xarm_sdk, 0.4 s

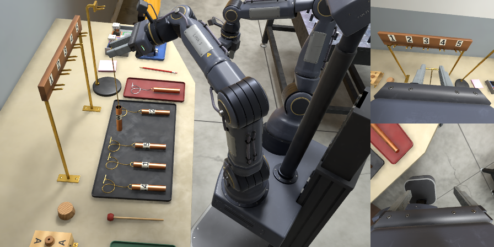R 391 -212 154, 0 0 -100, 0 -100 0, 110. L 526 256 389, 74 48 -47, 55 -84 -1, 34. Camera -98 844 966, 36 -60 -72, -81 -58 8
right.set_servo_cartesian([391.0, -212.2, 154.1, 180.0, 0.1, 0.1])
right.set_gripper_position(850)
left.set_servo_cartesian([526.1, 256.2, 389.0, -179.3, -61.8, 32.5])
left.set_gripper_position(263)

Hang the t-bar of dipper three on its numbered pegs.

right.set_servo_cartesian([390.9, -212.2, 154.1, 180.0, 0.1, 0.1])
left.set_servo_cartesian([547.9, 295.7, 388.7, -179.5, -67.6, 33.0])
left.set_gripper_position(219)
